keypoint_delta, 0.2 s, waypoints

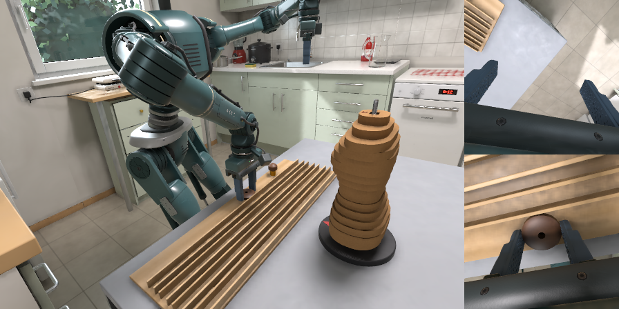R 10 412 638, 0 100 0, -64 0 -77, 49. L 261 90 980, 0 100 0, 28 0 96, 110. Base. Camera 433, -3 41 91, 100 8 0

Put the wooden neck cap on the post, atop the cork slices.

R500483500494500493507500508 B500500500
